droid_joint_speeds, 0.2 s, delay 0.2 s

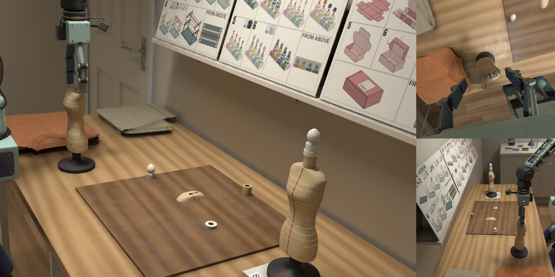R joints -55 9 -18 118 3 54 36, 338 240 262, 1 0 -100, -2 -100 0, 102. Torso joints 394. Base. Camera -115 -1189 634, 51 79 -33, 85 -52 7

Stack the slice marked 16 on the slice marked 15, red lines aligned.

[0.37, 0.05, -0.19, -0.19, 0.05, 0.16, -0.57, 0.30, 0.000, 0.000, 0.000, 0.00]
